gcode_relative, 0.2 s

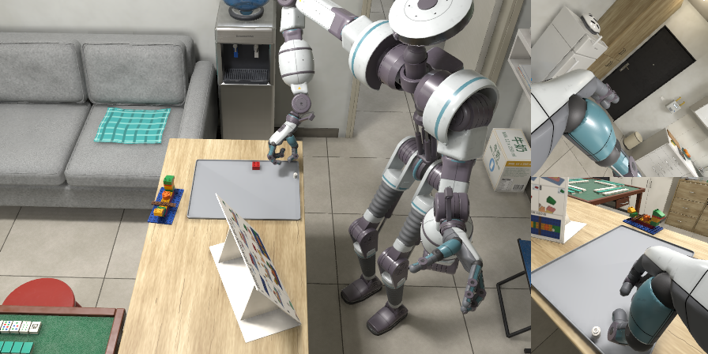R 327 -354 66, 9 44 -89, 98 -21 0, 13, tips 24 34 133, 26 82 135, 9 54 93. L 541 621 525, 96 21 -16, 22 -98 0, 119, tips 21 14 152, 30 -130 154, 6 -130 154. Base. Camera 1315 1076 1616, -39 -62 -68, -85 53 0

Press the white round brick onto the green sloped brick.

T1 G91 G1 X-29.4 Y14.1 Z-10.1 A1.1 B-0.2 C1.2 S13.6
